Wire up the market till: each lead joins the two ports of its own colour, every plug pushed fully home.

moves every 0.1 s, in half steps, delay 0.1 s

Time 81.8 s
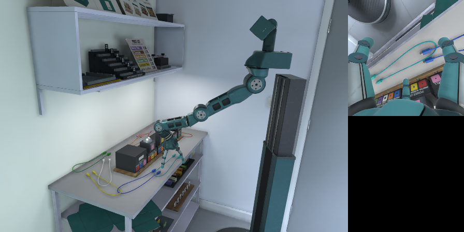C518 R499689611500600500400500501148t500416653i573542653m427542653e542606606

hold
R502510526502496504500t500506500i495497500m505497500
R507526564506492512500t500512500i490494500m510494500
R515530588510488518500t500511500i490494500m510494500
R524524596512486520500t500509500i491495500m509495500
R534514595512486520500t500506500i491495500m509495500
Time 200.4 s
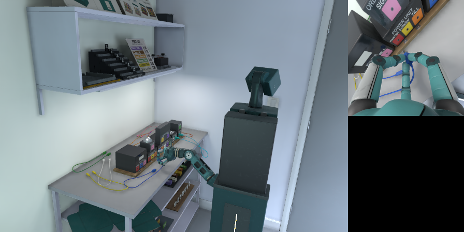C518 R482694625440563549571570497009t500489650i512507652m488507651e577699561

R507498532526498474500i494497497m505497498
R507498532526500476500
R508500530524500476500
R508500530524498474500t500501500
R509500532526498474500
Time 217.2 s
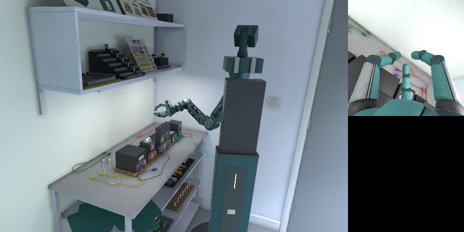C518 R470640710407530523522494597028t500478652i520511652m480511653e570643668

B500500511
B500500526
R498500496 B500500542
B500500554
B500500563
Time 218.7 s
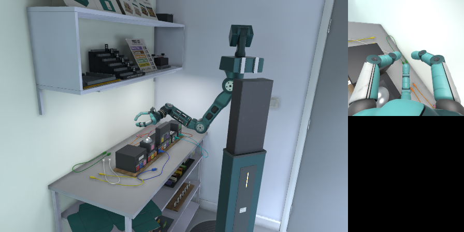C518 R443640647406530481478494597028t500478652i520511652m480511653e551643653

hold
hold
hold
R518516480506498486500
R539532463512498472500
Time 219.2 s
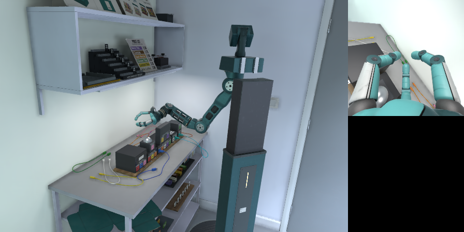C518 R444640648407531481478493597028t500478652i520511652m480511653e551643653

R545538457515498466500
R545538457515498466500
R543540457515498466500
R543542457515498466500
R541544459515498466500
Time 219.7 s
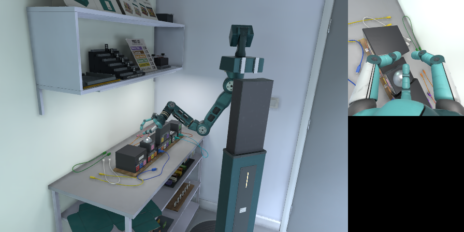C518 R456652636422561486473487596028t500478652i520511652m480511653e553645647

R539548463515498466500
R537556465515496464500
R533562467515496466500
R531564468513498466500
R530566470513498466500
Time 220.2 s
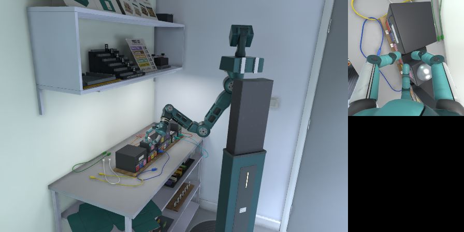C518 R467668626445584495466484593028t500478652i520511652m480511653e552645641

R528566472515496466500
R526568472515496466500
R524568474515498466500
R522570474515498466500
R518572476515498466500
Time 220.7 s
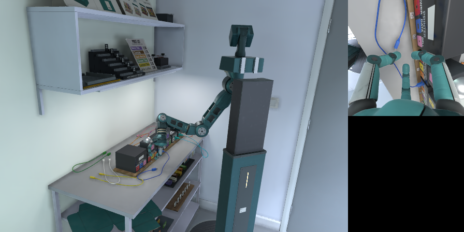C518 R475687619475597507459483590028t500478652i520511652m480511653e548642635

R516568478513498468500
R512540486506498482500
hold
R502500500500500500500
hold
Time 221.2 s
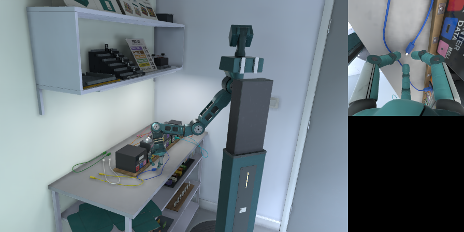C518 R479699615493599514455484588028t500478652i520511652m480511653e541638631

hold
R480510500500498500500
R464520501
R470526502500498500500
R484530502
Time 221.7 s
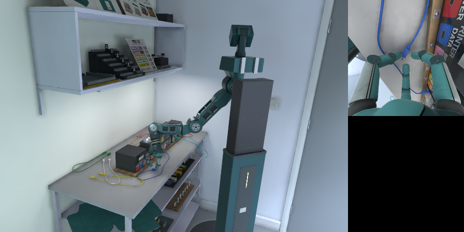C518 R474701615493599514454484587028t500478652i520511652m480511653e536634631

R496522500
R500512500
R500506500
R500504500m501500500
hold
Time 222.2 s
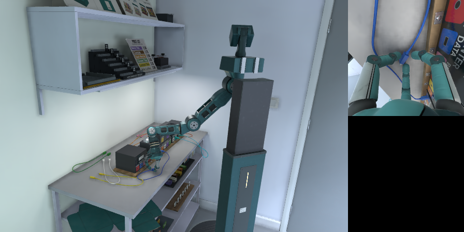C518 R473705615493599514453484587028t500479652i520511652m480511653e533631630

Rt500501501i498499501m503498500
Rt500507501i493496501m505497500
Rt500503501i491495500m505497500
Rt500504500i494497499m505497499
Rm503498498
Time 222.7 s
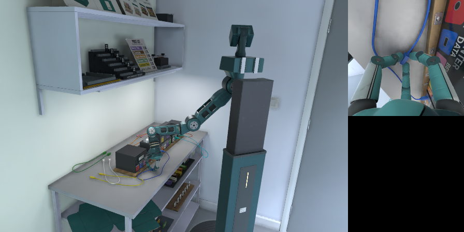C518 R473705615493599514453484587017t500484652i515508654m485509653e533631630

Rt500505498i494496496m506497497
Rt500508496i490494494m509495495
Rt500509495i490494494m509495495
Rt500509496i491494495m507496497
R502502500i491494495m505496497
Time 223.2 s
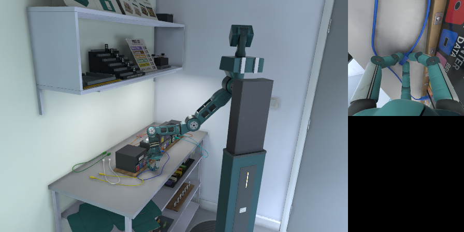C518 R473706615493599514453484587012t500484652i513507652m489506651e533631630

Ri492494495m504496497
Ri492494495m504496497
Ri492493495m504496497
Ri492493496m504496498
Ri493493496m504496498
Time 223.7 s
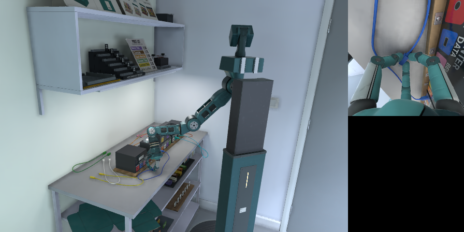C518 R473706615493599514454484587012t500484652i513507652m489506651e533631630

Ri493493496m504496498
R502502500t500509496i493492496m504495498
R502496500i493492496m504495498
R502490500i493492496m503495498
R500478500t500507497i497494497m499497500
R502468500i497494497m499497499
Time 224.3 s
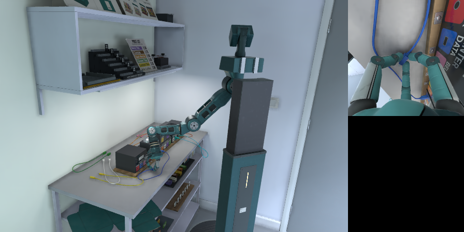C518 R473705615493599514453484587012t500484652i513507652m489506651e533632630

R502452500t500508496i497494497m499497499
R502444500i497493497m500497499
R500462500t500509496i497494498m500497500
Rt500510495i495493497m501496499
Rt500509496i496494498m500496500
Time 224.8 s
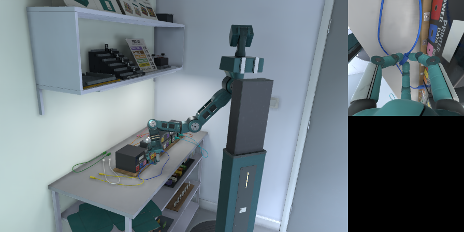C518 R473694615492599514453484587013t500484652i513508652m488507651e535633631

Rt500508496i496493497m500497499
R500500498500498500500i496494497m500497499
R506502488502484502500i496493497m500496499
R510504478504470504500i496494497m500497499
R508504476504466506500i496494497m500497499
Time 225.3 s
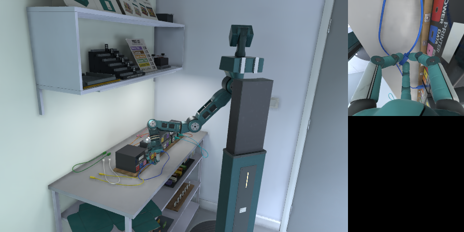C518 R474694614491599514449484585013t500484652i513508652m488507651e535633630

R502504478504464506500i496494497m500497499
R498504482504464506500i496494497m500497500
R494504484504464504500i496494497m500497500
R492506484504464504500i496494497m500496499
R490504484504464506500i496494497m500496499
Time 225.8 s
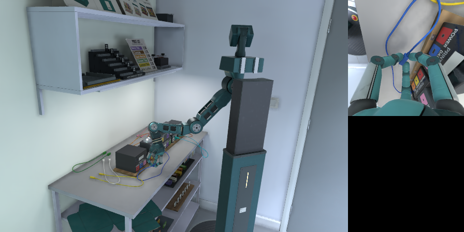C518 R474695608482597513425477562013t500484652i513508652m488507651e536633626

R490504484504464506500i496494497m500496499
R490504484504464504500i496494497m500497499
R492504484504464504500i497494498m500497500
R492502484504464504500i497494498m500497500
R492502486504466504500i496494498m500496500
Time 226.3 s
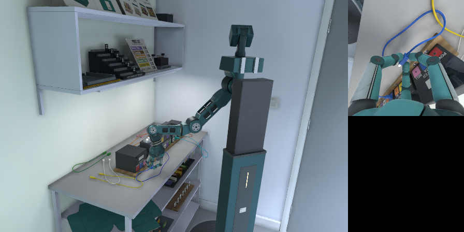C518 R471696604473596509410472532013t500484652i513508652m488507651e534631622

R492500486504466504500t500509496i496494497m500496499
R494500488504464502500i496493497m500496499
R494500488504464502500t500508496i496494497m500496499
R494500488504464502500i496494497m500496499
R496500490504464502500i496494497m500496499
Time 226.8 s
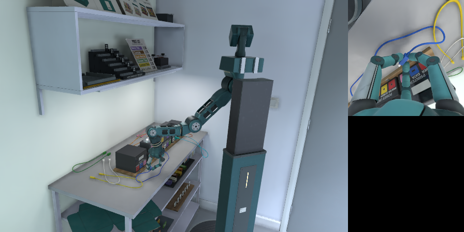C518 R469696600468595502405468499013t500484652i513508652m488507651e533629619

R500500492504464502500i497494497m500496499
R502500492506464500500i497494497m500497499
R502500494506464500500i497494497m500497499
R502500494504464500500i496494498m500497500
R504500496504464498500i496494498m500496500
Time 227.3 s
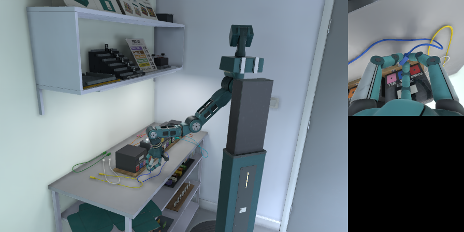C518 R469696597468595494413468462013t500484652i513508651m488507651e533629616

R506500500504464496500i496494498m500496500
R506500502504464496500i496494497m500496499
R506498504504464496500i496494497m500496499
R504498504504464496500i496494497m500496499
R504498506504464494500i497494497m500496499
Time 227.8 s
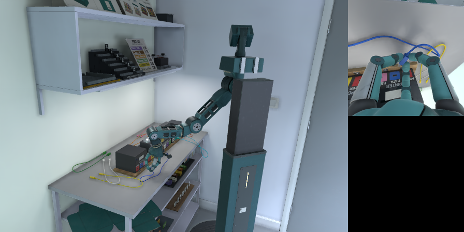C518 R470696597474596488429472436013t500484652i513508652m488507651e534629616

R504498506504464494500i497494497m500496499
R502498508504466494500i497494498m500496499
R502500508504466494500i496494498m500496499
R502500508504464494500i496494498m500496499
R502502508506464494500i496494497m500496499
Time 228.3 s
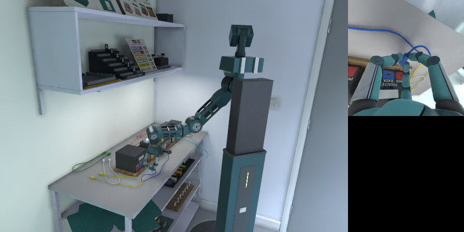C518 R471696599484597484453478414013t500484652i513508652m488507651e533628616

R502502508506464494500i496494497m500496499
R504508506504464494500i496494497m500496499
R504518506504468496500i497494498m500496500
R502532504502480498500i497494498m500496500
R500542502i496494497m500496499
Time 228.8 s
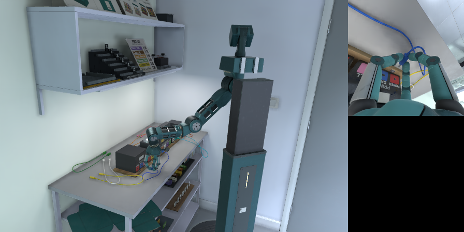C518 R472699601496599485485485402013t500484652i513508652m488507651e533628615

R500534500t500509496i496494497m500496499
R500522500t500507497i497495498m500497499
Rt500502499i499498500m500499500
Rt500499500i501500500m499500500
Rt500498500i501501500m499501500
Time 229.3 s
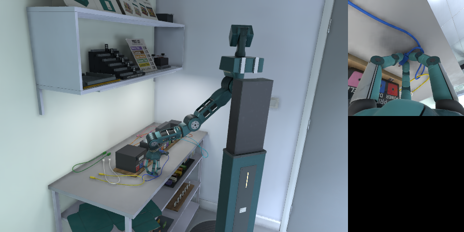C518 R472706601496599485486484402013t500484652i514508652m488507651e531625615

Rt500498500i502501500m498501500
Rt500497500i502501500m497502500
Rt500493501i505503500m494504501
Rt500489501i508505500m492505501
Rt500488501i506504500
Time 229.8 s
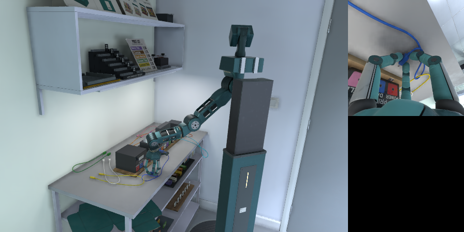C518 R472706601496599485486484402020t500482651i517510652m484509652e531626615

Rt500489501
Rt500491502m498501500
hold
Rt500494502
Rt500494502
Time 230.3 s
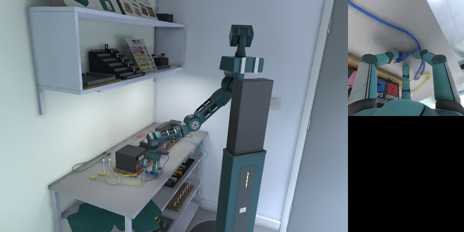C518 R472705601496599485486485402036t500473651i523513652m478513652e531625615

Rt500494503
R502496502
R502486502t500495503
R500466500
R498452500t500504499
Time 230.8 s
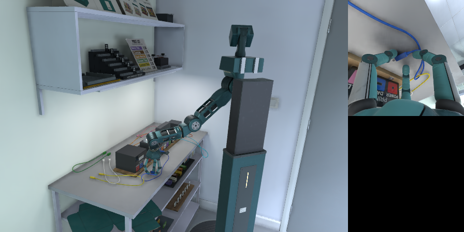C518 R472704601496599485486485402040t500467654i523513652m478513652e532627615

R500466500t500506498
R502488500
Rt500503499
hold
hold
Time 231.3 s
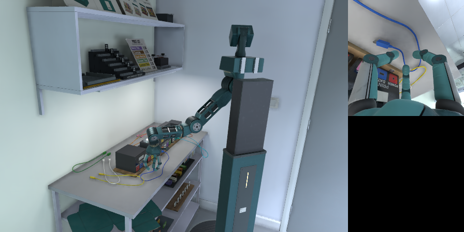C518 R472697601496599485486484402036t500473652i523513652m478513652e534629616

R514482484496496510500t500504500i497498500m504498500
R531462468492492520500t500505500i496498500
R543454461492490524500
R547450459490490528500t500503499i496498499m504498499
R549446457490488528500t500501500i499499500m501500500
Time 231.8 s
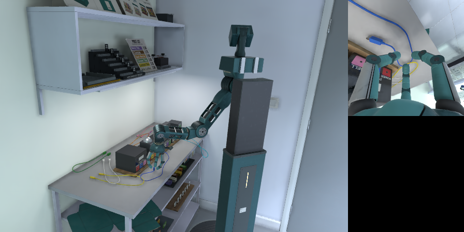C518 R478689594482596479494478403027t500478652i519511652m481511652e549641617

R549446459490488528500t500502499i497498499m503498499
R549446459488488530500t500499500i501500500m499500500
R551444457488488530500t500500501i501500501
R553442457488488528500t500499501
R555440457488490528500
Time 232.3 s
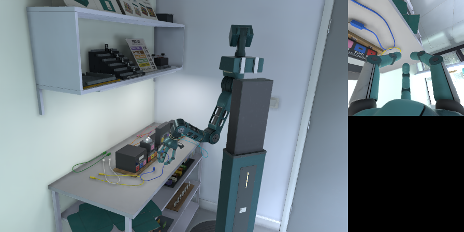C518 R490675584462587468511469405025t500479652i518510652m482510652e564648619

R553442459488490528500
R553442459488488528500
R541454467490490522500
R518478484
hold
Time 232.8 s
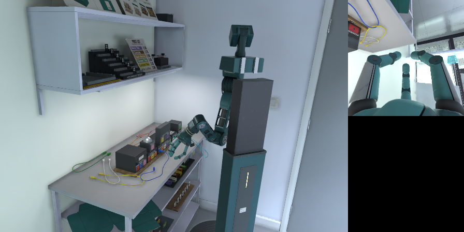C518 R504659572445570454528464411026t500479653i519511653m482511652e576651622

R498502500500500500500
hold
hold
B500500497
B500500490
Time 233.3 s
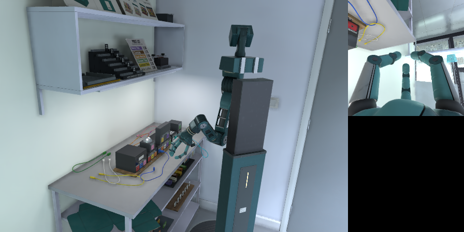C518 R504659572445570454529464411026t500479653i519511653m482511652e577652622

B500500478
R498500502 B500500466
B500500456
B500500447
B500500439
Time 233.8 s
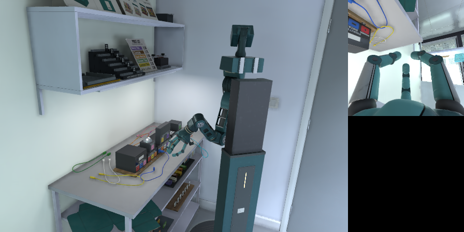C518 R500659581441570460520464409026t500479653i519511653m482511652e577652624

B500500432
R500500502 B500500428
B500500425
B500500423
B500500423
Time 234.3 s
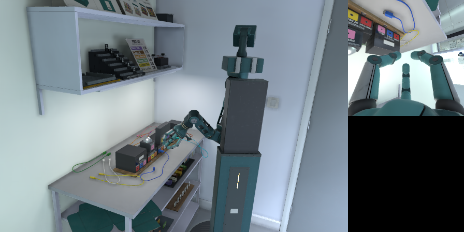C518 R493659611432570478493464407026t500479653i519511653m482511652e580652631

B500500425
B500500429
B500500434
B500500441
B500500449
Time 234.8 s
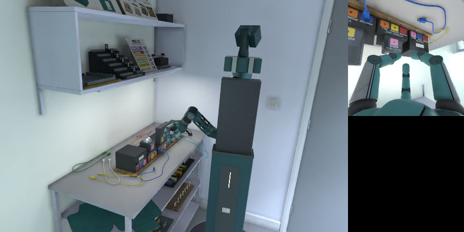C518 R495659638429570496470464411026t500478653i519511653m482511652e583652634

R500500498 B500500459
B500500470
B500500481
B500500492
R498498498 B497500499
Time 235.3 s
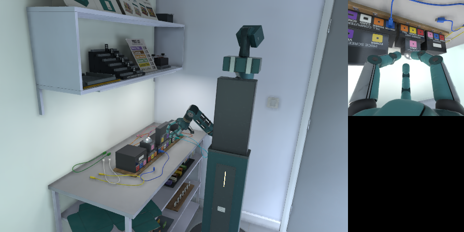C518 R498659652429570506458464417026t500478653i519511653m482511652e585652636

B492500501
B485500501
B478500500
B471500500
B466500500
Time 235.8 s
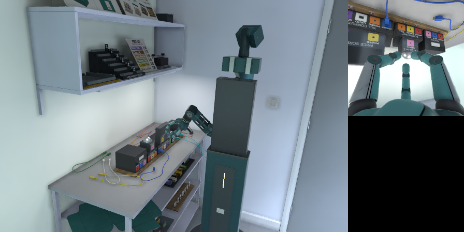C518 R496659647429570506458464417026t500478653i519511653m482511652e582651631

B461500500
B455500500
B450500500
B445500500
B441500500
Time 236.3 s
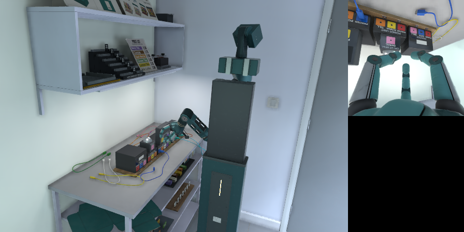C518 R487659626429570506458464417026t500478653i519511653m482511652e573651610

B438500500
B435500500
B432500500
B430500499
B429500499
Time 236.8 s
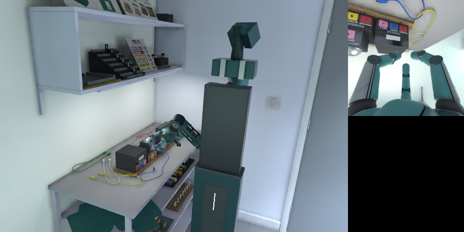C518 R473659594429570506458464417026t500478653i519511653m482511652e560651578

B428500500
B429500500
B429500500
B429500500
B431500500
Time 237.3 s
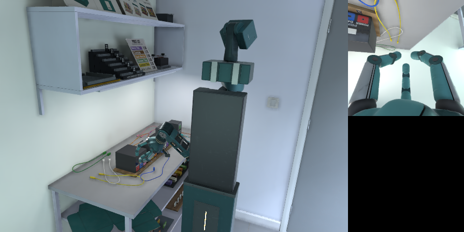C518 R456659554429570506458464417026t500478653i519511653m482511652e541651534

B434500500
B436500500
B439500500
B443500500
B448500500
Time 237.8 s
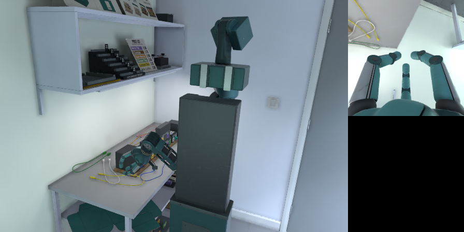C518 R442659521429570506458464417026t500478653i519511653m482511652e527651502

B453500500
B458500500
B463500500
B469500500
B475500500
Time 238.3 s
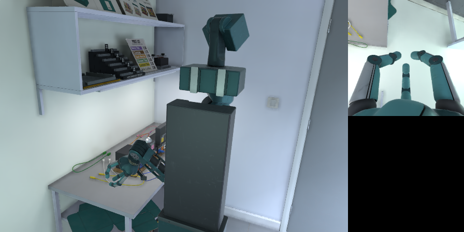C518 R433659500429570507458464417026t500478653i519511653m482511652e520651485

B481500500
B488500500
R502500504 B494500500
hold
hold
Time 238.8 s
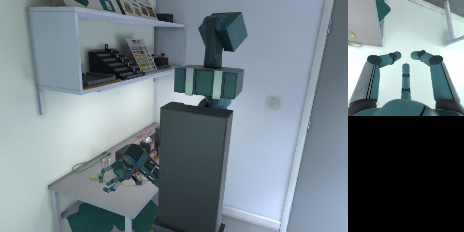C518 R429659492429570507458464417026t500478653i519511653m482511652e516651476

hold
hold
hold
R506504514488508508500
R511508532476514514500
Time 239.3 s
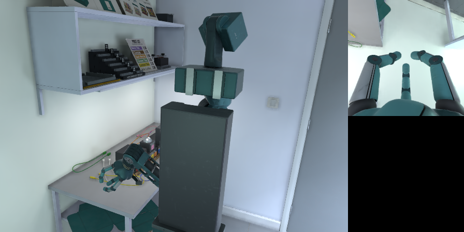C518 R429659492429570506458464417026t500478653i519511653m482511652e516651476

R513508540470516516500
R513508540470518518500
R513508538472518518500
R513508534472518516500
R513508534472518516500
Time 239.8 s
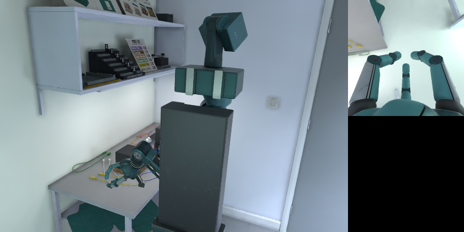C518 R433661503419558501453436439026t500478653i519511653m482511652e525653480

R513508536472518516500
R513508538472518518500
R513508536472518518500
R513508534472516516500
R513508534472516516500
